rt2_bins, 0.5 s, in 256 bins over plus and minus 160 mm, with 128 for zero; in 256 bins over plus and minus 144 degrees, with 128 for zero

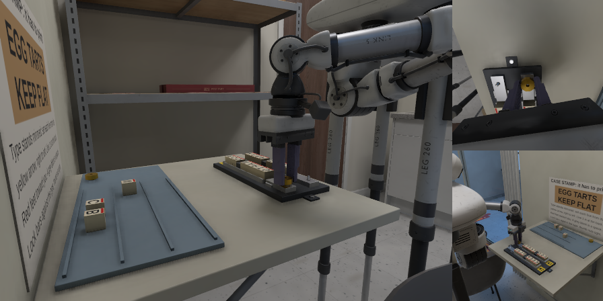R 578 122 39, 0 0 -100, 99 17 0, 27. Base. Camera 913 515 194, -45 -87 -20, -88 47 -2

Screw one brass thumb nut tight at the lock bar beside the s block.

0 128 128 128 128 128 72 212 128 128 128
